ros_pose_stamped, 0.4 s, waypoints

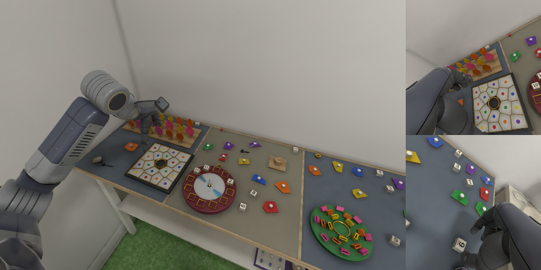R 392 -671 835, 0 0 -100, 92 -40 0, 19, tips 15 23 124, 15 71 126, 6 44 74, -10 40 66, -21 39 60. L 527 223 1051, 0 0 -100, -100 0 0, 96, tips 15 12 123, 21 -106 124, 4 -106 125, -13 -107 122, -28 -104 102. Base. Camera 103 -2 1442, 74 11 -66, 14 -99 -1
right_pose: {position: {x: 0.3921, y: -0.6714, z: 0.8353}, orientation: {x: 0.835, y: 0.550, z: -0.001, w: 0.001}}
right_gripper: {position: 0.0192}
right_thumb: {thumb_x: 0.0148, thumb_y: 0.0230, thumb_z: 0.1244}
right_index: {index_x: 0.0152, index_y: 0.0708, index_z: 0.1256}
right_middle: {middle_x: 0.0058, middle_y: 0.0436, middle_z: 0.0739}
right_ring: {ring_x: -0.0095, ring_y: 0.0403, ring_z: 0.0661}
right_little: {little_x: -0.0211, little_y: 0.0387, little_z: 0.0597}
left_pose: {position: {x: 0.5272, y: 0.2227, z: 1.0507}, orientation: {x: -0.707, y: 0.707, z: 0.000, w: 0.000}}
left_gripper: {position: 0.0960}
left_thumb: {thumb_x: 0.0151, thumb_y: 0.0120, thumb_z: 0.1231}
left_index: {index_x: 0.0211, index_y: -0.1057, index_z: 0.1242}
left_middle: {middle_x: 0.0040, middle_y: -0.1062, middle_z: 0.1253}
left_ring: {ring_x: -0.0125, ring_y: -0.1069, ring_z: 0.1215}
left_little: {little_x: -0.0281, little_y: -0.1044, little_z: 0.1022}
base: {forward: 0.0000, left: 0.0000, turn_left: 0.000}

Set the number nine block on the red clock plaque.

right_pose: {position: {x: 0.3929, y: -0.6709, z: 0.8227}, orientation: {x: 0.835, y: 0.550, z: -0.001, w: 0.001}}
right_gripper: {position: 0.0197}
right_thumb: {thumb_x: 0.0150, thumb_y: 0.0225, thumb_z: 0.1244}
right_index: {index_x: 0.0150, index_y: 0.0709, index_z: 0.1256}
right_middle: {middle_x: 0.0057, middle_y: 0.0437, middle_z: 0.0739}
right_ring: {ring_x: -0.0096, ring_y: 0.0405, ring_z: 0.0660}
right_little: {little_x: -0.0209, little_y: 0.0386, little_z: 0.0597}
left_pose: {position: {x: 0.5271, y: 0.2224, z: 1.0509}, orientation: {x: -0.707, y: 0.707, z: 0.001, w: 0.000}}
base: {forward: 0.0001, left: 0.0001, turn_left: 0.000}
